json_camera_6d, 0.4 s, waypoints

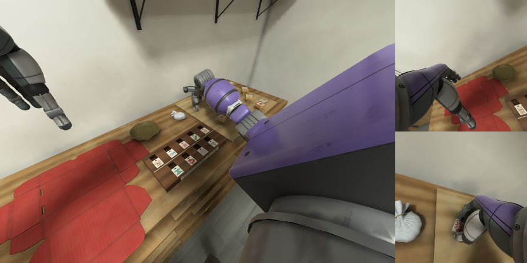R -9 -142 758, 0 73 68, -21 -67 71, 29, tips 15 24 124, 24 68 125, 6 68 125, -10 40 64. L -257 -38 232, 0 73 69, 79 42 -44, 96, tips 15 12 123, 21 -106 124, 4 -106 125, -13 -107 122. Base. Head -52 43. Camera 1240, 0 -73 -68
{"right": {"position": [-0.009, -0.142, 0.758], "rotation": [-0.978, 0.142, -0.151, -0.207, -0.668, 0.714], "gripper": 0.029, "thumb": [0.015, 0.024, 0.124], "index": [0.024, 0.068, 0.125], "middle": [0.006, 0.068, 0.125], "ring": [-0.010, 0.040, 0.064]}, "left": {"position": [-0.257, -0.038, 0.232], "rotation": [0.610, -0.546, 0.575, 0.793, 0.418, -0.444], "gripper": 0.096, "thumb": [0.015, 0.012, 0.123], "index": [0.021, -0.106, 0.124], "middle": [0.004, -0.106, 0.125], "ring": [-0.013, -0.107, 0.122]}, "base": [0.000, 0.000, 0.000], "head": [-0.916, 0.754]}

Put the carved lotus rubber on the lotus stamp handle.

{"right": {"position": [0.024, -0.165, 0.735], "rotation": [-0.976, 0.148, -0.158, -0.216, -0.668, 0.712], "gripper": 0.014, "thumb": [0.017, 0.043, 0.119], "index": [0.022, 0.058, 0.123], "middle": [0.006, 0.059, 0.122], "ring": [-0.010, 0.041, 0.059]}, "left": {"position": [-0.257, -0.038, 0.231], "rotation": [0.609, -0.543, 0.578, 0.793, 0.417, -0.444], "gripper": 0.096, "thumb": [0.015, 0.012, 0.123], "index": [0.021, -0.106, 0.124], "middle": [0.004, -0.106, 0.125], "ring": [-0.013, -0.107, 0.122]}, "base": [0.000, 0.000, 0.000], "head": [-0.916, 0.754]}
